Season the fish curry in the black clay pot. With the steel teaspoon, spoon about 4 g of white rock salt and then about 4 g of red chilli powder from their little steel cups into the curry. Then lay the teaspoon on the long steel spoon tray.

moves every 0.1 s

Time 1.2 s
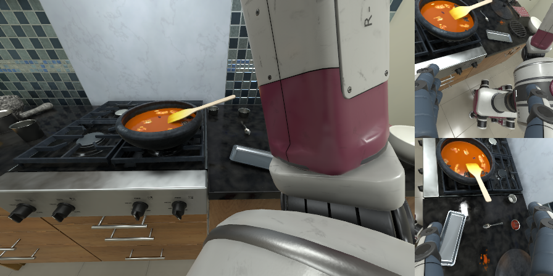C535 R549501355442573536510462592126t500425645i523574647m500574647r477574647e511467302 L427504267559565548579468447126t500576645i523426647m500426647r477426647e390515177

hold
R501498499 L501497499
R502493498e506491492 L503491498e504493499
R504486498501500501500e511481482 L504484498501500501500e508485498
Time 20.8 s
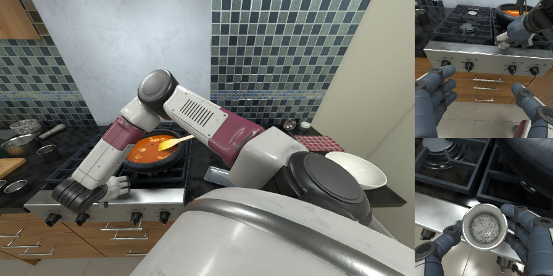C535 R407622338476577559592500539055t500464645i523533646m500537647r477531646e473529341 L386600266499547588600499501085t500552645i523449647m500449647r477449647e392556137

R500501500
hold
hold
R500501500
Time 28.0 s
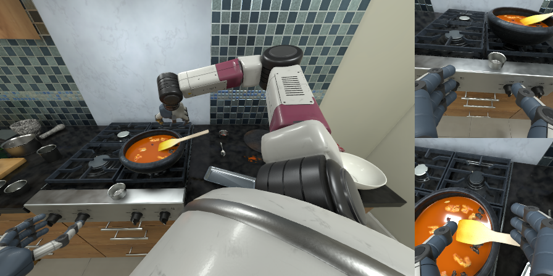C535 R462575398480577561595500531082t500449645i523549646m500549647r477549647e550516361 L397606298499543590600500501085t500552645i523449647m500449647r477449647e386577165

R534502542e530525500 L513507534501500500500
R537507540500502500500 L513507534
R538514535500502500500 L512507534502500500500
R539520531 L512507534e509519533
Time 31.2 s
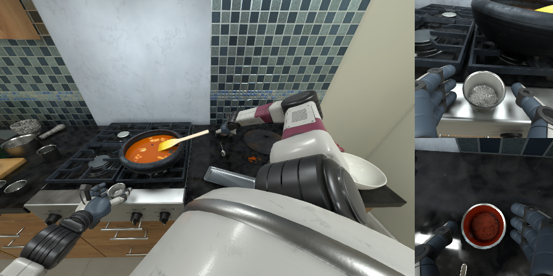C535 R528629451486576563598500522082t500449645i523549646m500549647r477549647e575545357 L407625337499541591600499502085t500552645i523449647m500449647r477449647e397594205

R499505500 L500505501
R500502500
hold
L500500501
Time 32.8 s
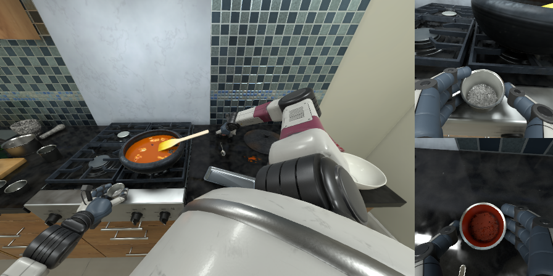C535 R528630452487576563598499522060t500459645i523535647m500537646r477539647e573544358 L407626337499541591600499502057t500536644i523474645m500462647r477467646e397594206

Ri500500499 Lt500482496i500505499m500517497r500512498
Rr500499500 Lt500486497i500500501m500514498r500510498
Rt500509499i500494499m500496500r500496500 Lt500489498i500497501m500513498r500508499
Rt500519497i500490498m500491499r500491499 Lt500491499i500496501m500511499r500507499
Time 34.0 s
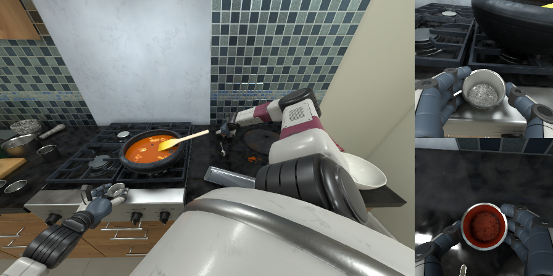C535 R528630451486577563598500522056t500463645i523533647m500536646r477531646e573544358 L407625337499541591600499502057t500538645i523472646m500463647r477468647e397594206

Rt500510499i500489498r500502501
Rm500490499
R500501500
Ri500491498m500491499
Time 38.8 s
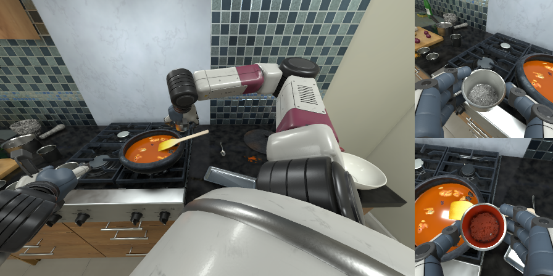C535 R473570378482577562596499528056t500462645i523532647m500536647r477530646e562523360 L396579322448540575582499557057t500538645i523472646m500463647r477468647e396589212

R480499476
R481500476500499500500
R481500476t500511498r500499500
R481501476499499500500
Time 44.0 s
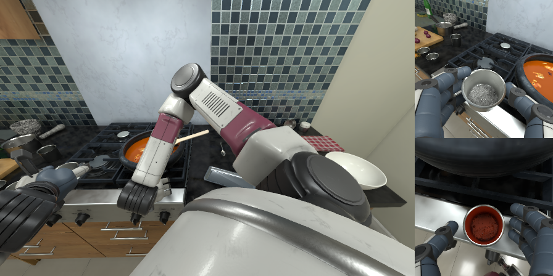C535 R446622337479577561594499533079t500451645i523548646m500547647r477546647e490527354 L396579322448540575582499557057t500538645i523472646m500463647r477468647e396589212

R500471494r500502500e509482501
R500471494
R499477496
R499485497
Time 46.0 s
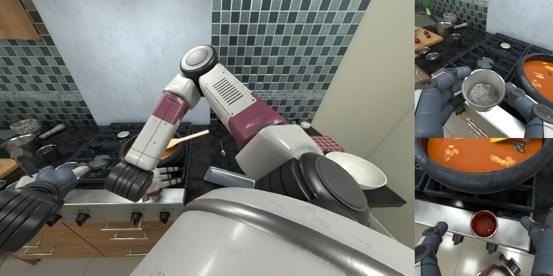C535 R448607337481578559596501529109t500435645i523598633m500563647r477601631e497517355 L396579322448540575582499557057t500538645i523472646m500463647r477468647e396589212

R518467521492514502500t500508500m500489500
R519466522491514502500t500506500m500489500
R516472519492511501500t500505500m500489500
R513476517493510500500t500506499m500489499
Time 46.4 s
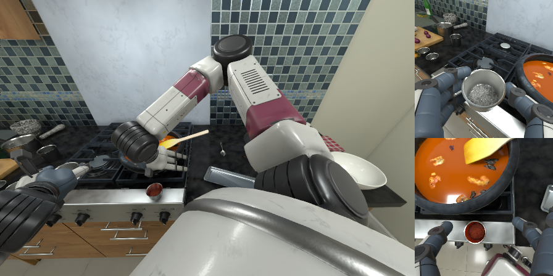C535 R455593345490585552599506510090t500442646i523598633m500550647r477601631e517511359 L396579322448540575582499557057t500538645i523472646m500463647r477468647e396589212

R512477517494510500500t500507499m500489494 L499500500
R513479518494510501500t500508500m500488490
R514481520494509501500t500509500m500487486
R515482521493508500500t500509497m500489489e533508504
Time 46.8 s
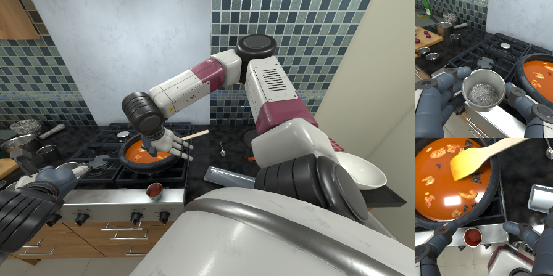C535 R461585353495590544600507496064t500451645i523598633m500533635r477601631e531511361 L396579322448540575582499557057t500538645i523472646m500463647r477468647e396589212

R514482521493508500500t500509494m500490494
R514484522493508501500t500509491m500491498
R514486523493508500500t500510487m500494499
R515487524493507500500t500511489m500494500
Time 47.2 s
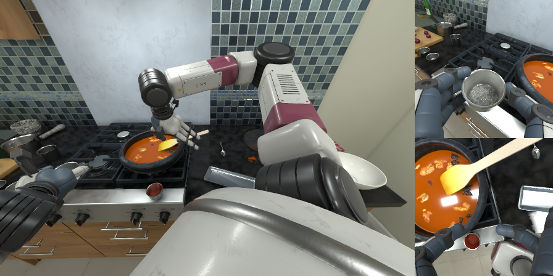C535 R468578362499594534598507484042t500464634i523598633m500523631r477601631e544515362 L396579322448540575582499557057t500538645i523472646m500463647r477468647e396589212

R514487524493507500500t500509493m500495500
R514488525492507500500t500507497m500496500
R515489526492506500500t500506499
R515490526492506501500t500506500
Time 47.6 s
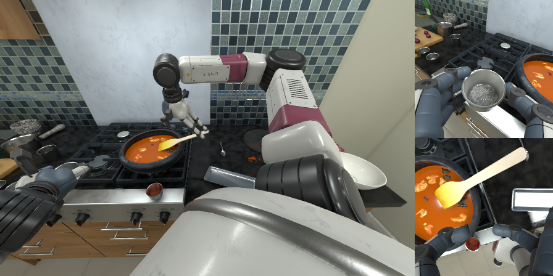C535 R474573373501598522596505474029t500473629i523598633m500519631r477601631e552518361 L396579322448540575582499557057t500538645i523472646m500463647r477468647e396589212

R515490527492507501500t500503500m500498499
R519488534490509501500t500505499i500503498m500493497r500499500
R524485542488512500500t500504500i500505496m500501500r500501498
R527486544487514501500t500503499i500503497m500497499r500501499
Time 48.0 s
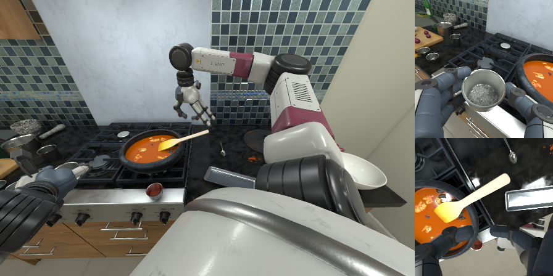C535 R483567388502600505591501459021t500477629i523601631m500516630r477598633e556521361 L396579322448540575582499557057t500538645i523472646m500463647r477468647e396589212

R526490541488516501500t500502500i500502498m500503501r500502498
R524494536490518501500i500502498
R521497532492520501500t500501501i500504496m500503501 L500500500
R520501527494522501500r500505495
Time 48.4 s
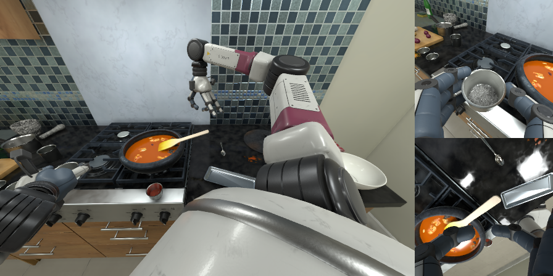C535 R493565403498599490577495436022t500479629i523600632m500518630r477597634e556522361 L396579322448540575582499557057t500538645i523472646m500463647r477468647e396589212

R519504523495524501500
R517507520496526500500
R516509517497528500500
R516510515498529500500
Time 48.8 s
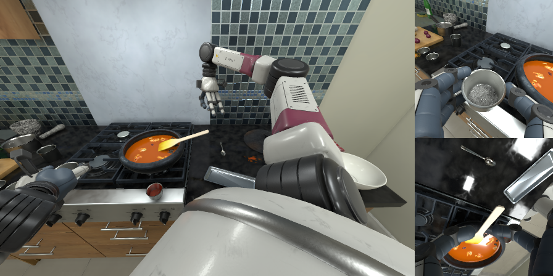C535 R500568411492599485546490412022t500479629i523600632m500519630r477598633e557524362 L396579322448540575582499557057t500538645i523472646m500463647r477468647e396589212

R516510515497529501500
R516510516497529501500
R515510516497530500500
R516510515497530500500
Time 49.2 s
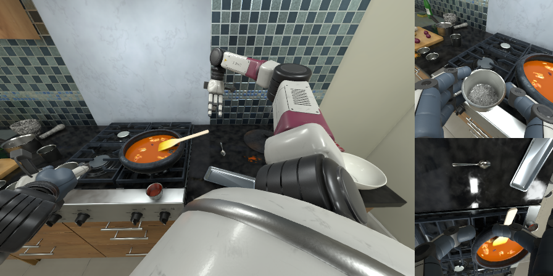C535 R506573418485598485504486401022t500479629i523600632m500519630r477598633e560527362 L396579322448540575582499557057t500538645i523472646m500463647r477468647e396589212

R516510514497529501500
R516510515497529501500
R516510515497529501500
R515511514497528500500
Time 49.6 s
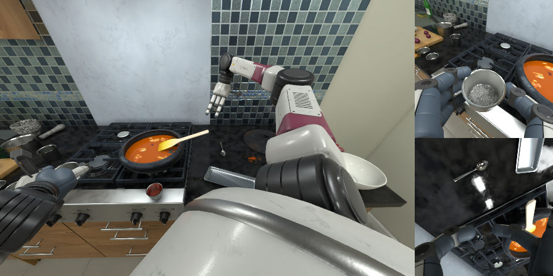C535 R513577424478597489463481409022t500479629i523600632m500519630r477598633e563530361 L396579322448540575582499557057t500538645i523472646m500463647r477468647e396589212

R514513512497527499500
R513518509496526498500
R511522506496525497500
R509527503496524496500
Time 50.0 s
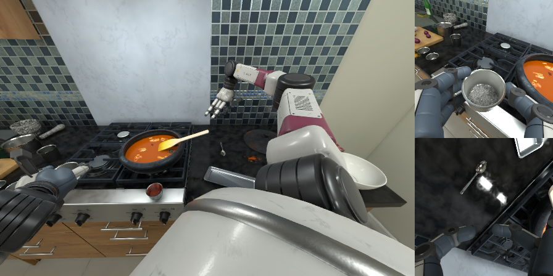C535 R518585428477597492431478431022t500479629i523600632m500519630r477598633e565533361 L396579322448540575582499557057t500538645i523472646m500463647r477468647e396589212

R508531500496523495500
R506536496495523493500
R504541492494523492500
R503545489494523491500
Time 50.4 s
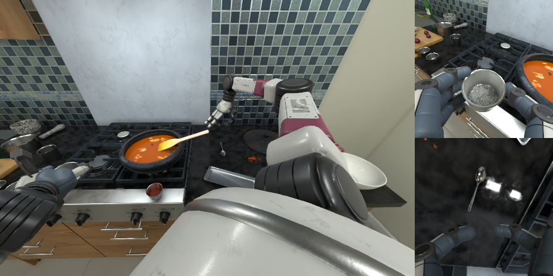C535 R521602426485598491410483461022t500479629i523600632m500519630r477598633e566536361 L396579322448540575582499557057t500538645i523472646m500463647r477468647e396589212

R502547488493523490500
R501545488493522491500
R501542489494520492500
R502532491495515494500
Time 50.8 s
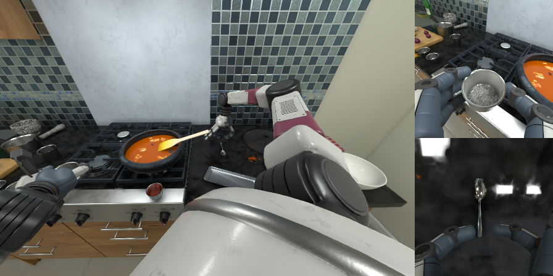C535 R522620420495599484401493492022t500479629i523600632m500519630r477598633e562538363 L396579322448540575582499557057t500538645i523472646m500463647r477468647e396589212

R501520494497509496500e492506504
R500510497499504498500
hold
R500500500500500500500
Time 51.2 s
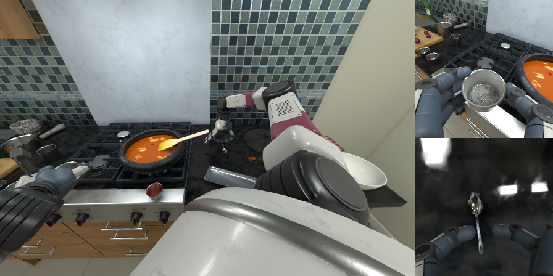C535 R522624419496598483400496498022t500479629i523600632m500519630r477598633e560540364 L396579322448540575582499557057t500538645i523472646m500463647r477468647e396589212

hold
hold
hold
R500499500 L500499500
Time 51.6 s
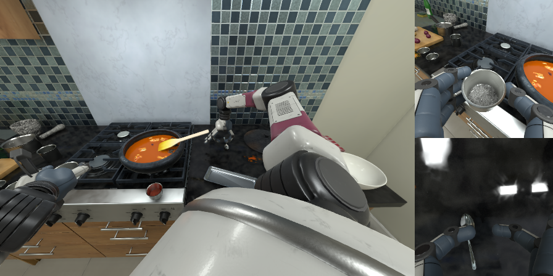C535 R522624419496598483400496498022t500479629i523600632m500519630r477598633e559539364 L396579322448540575582499557057t500538645i523472646m500463647r477468647e396589212

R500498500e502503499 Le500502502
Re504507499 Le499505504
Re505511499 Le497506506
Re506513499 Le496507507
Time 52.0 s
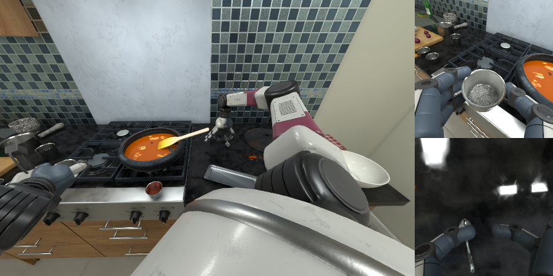C535 R522620419496598483400496498022t500479629i523600632m500519630r477598633e561538363 L396575321448540575582499557057t500538645i523472646m500463647r477468647e396587213

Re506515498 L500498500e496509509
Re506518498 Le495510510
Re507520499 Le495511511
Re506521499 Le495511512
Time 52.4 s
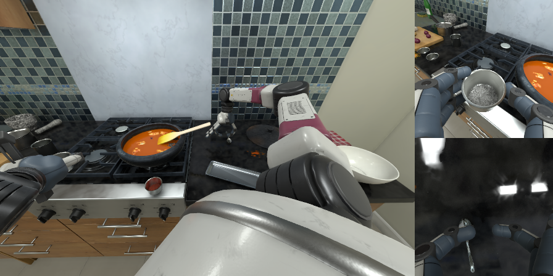C535 R524611418496598483400496498022t500479629i523600632m500519630r477598633e566537361 L398566320448540575582499557057t500538645i523472646m500463647r477468647e396583216

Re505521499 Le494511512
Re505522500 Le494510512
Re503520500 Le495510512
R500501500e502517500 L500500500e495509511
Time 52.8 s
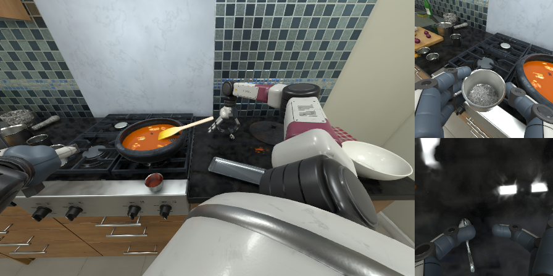C535 R527603415496598483400496498022t500479629i523600632m500519630r477598633e572538358 L401558318448540575582499557057t500538645i523472646m500463647r477468647e396580218

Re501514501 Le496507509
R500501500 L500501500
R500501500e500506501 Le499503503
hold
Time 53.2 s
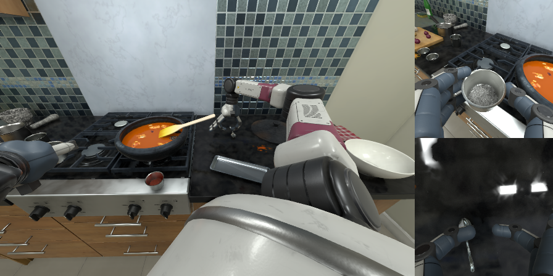C535 R529600414496598483400496498022t500479629i523600632m500519630r477598633e573539357 L403555317448540575582499557057t500538645i523472646m500463647r477468647e397578220

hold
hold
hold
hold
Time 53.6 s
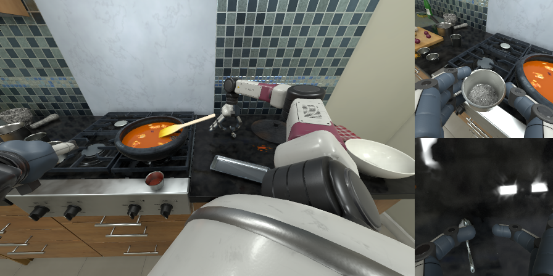C535 R529600414496598483400496498022t500479629i523600632m500519630r477598633e573540357 L403555317448540575582499557057t500538645i523472646m500463647r477468647e397579220

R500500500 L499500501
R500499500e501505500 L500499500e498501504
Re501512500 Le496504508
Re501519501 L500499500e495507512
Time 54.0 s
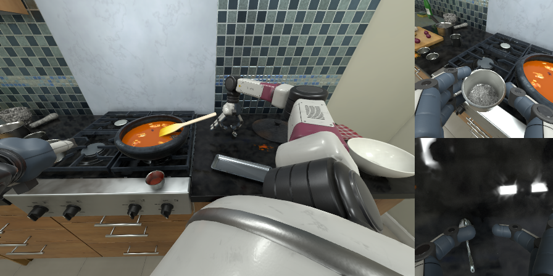C535 R530597413496598483400496498022t500479629i523600632m500519630r477598633e575539356 L404552316448540575582499557057t500538645i523472646m500463647r477468647e397577220

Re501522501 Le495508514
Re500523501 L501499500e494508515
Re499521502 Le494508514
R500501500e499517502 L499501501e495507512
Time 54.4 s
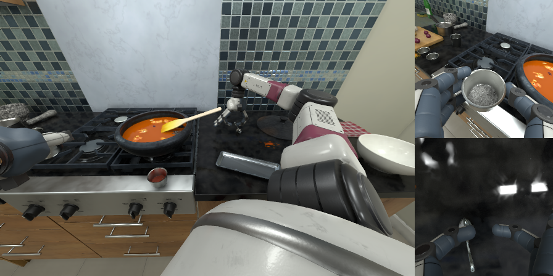C535 R535590410496598483400496498022t500479629i523600632m500519630r477598633e580542354 L409545312448540575582499557057t500538645i523472646m500463647r477468647e399573223

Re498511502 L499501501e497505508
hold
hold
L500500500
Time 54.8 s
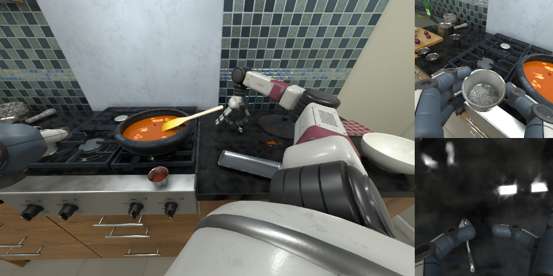C535 R536588409496598483400496498022t500479629i523600632m500519630r477598633e581543353 L410543312448540575582499557057t500538645i523472646m500463647r477468647e400573224

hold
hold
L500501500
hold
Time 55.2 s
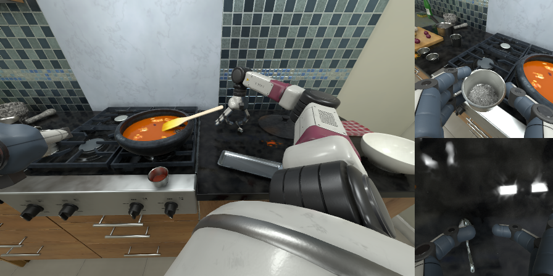C535 R536588409496598483400496498022t500479629i523600632m500519630r477598633e581543353 L410543312448540575582499557057t500538645i523472646m500463647r477468647e400573224

R500501501
R502501504
R504501510
R507502517
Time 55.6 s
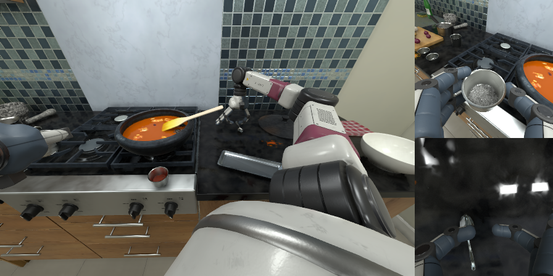C535 R537589412496598482400496498022t500479629i523600632m500519630r477598633e580542354 L410543312448540575582499557057t500538645i523472646m500463647r477468647e400573224

R510504522499500499500
R512504527
R512504528500499500500
R511504526500499500500
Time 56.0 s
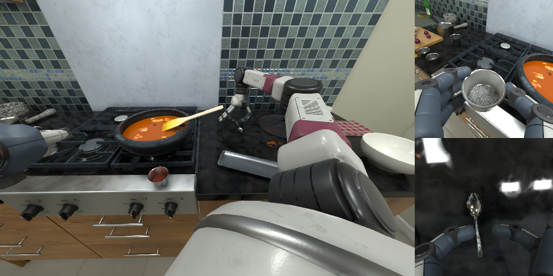C535 R542590423496598481400496497022t500479629i523600632m500519630r477598633e570536358 L410543312448540575582499557057t500538645i523472646m500463647r477468647e400573224

R509503521
R505502515
R503501508
hold
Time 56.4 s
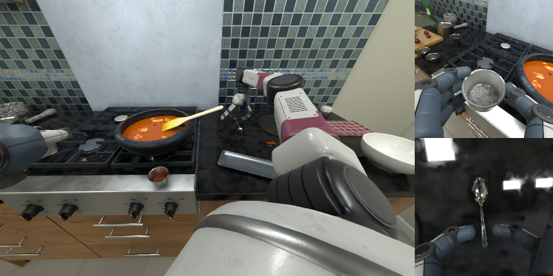C535 R544591429497598481400496497022t500479629i523600632m500519630r477598633e560534361 L410543312448540575582499557057t500538645i523472646m500463647r477468647e400573224

hold
hold
R500503502
R500506504
